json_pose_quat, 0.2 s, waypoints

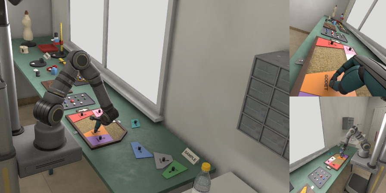R 345 120 793, -29 22 -93, 49 87 5, 3, tips 13 28 104, 13 50 105, 5 37 53. Base. Camera -314 -1219 1739, 53 73 -44, 83 -55 9
{"arm": {"position": [0.345, 0.120, 0.793], "rotation": [0.170, -0.246, -0.952, -0.071], "gripper": 0.003, "thumb": [0.013, 0.028, 0.104], "index": [0.013, 0.050, 0.105], "middle": [0.005, 0.037, 0.053]}, "base": [0.000, 0.000, 0.000]}

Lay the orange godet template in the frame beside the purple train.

{"arm": {"position": [0.345, 0.119, 0.793], "gripper": 0.004, "thumb": [0.013, 0.027, 0.104], "index": [0.013, 0.051, 0.105]}, "base": [0.000, -0.001, 0.000]}
